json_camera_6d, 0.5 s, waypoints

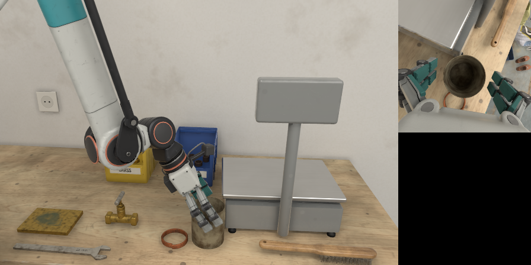R 25 198 839, 49 78 38, 15 36 -92, 120. Camera 573, 0 -93 -36
{"arm": {"position": [0.025, 0.198, 0.839], "rotation": [0.858, -0.510, -0.062, 0.147, 0.360, -0.921], "gripper": 0.120}}

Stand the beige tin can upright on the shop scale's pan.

{"arm": {"position": [0.025, 0.209, 0.843], "rotation": [0.860, -0.506, -0.063, 0.144, 0.360, -0.922], "gripper": 0.080}}
